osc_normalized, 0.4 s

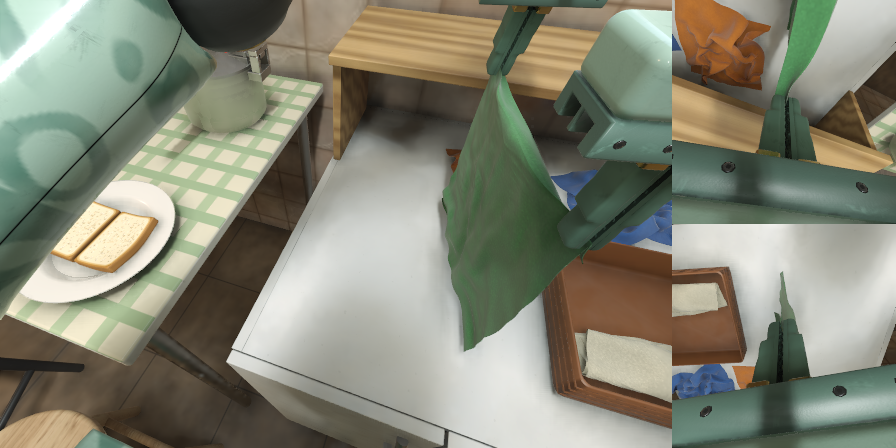R 419 -99 282, -1 0 -100, -20 98 1, 2. L 660 -41 283, 22 5 -97, -21 98 0, 2. Base. Head 19 52. Camera 243 24 449, 58 20 -79, 32 -95 0

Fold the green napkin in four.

[0.000, 0.000, 0.000, 0.000, 0.000, 0.000, 0.95, 0.000, 0.000, 0.000, 0.000, 0.000, 0.000, 0.95, 0.000, 0.000, 0.000, 0.000, 0.000]
